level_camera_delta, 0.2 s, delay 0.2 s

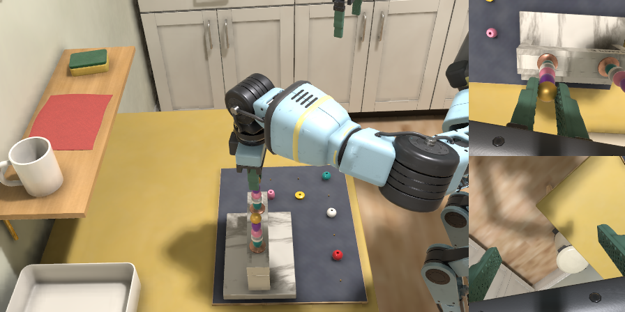R 235 677 1184, 0 100 0, -50 0 -87, 110. L -13 773 745, -1 100 1, -20 1 -98, 20. Camera 974, -5 69 73, 100 7 0

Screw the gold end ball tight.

R500500500 L500501499499601501496
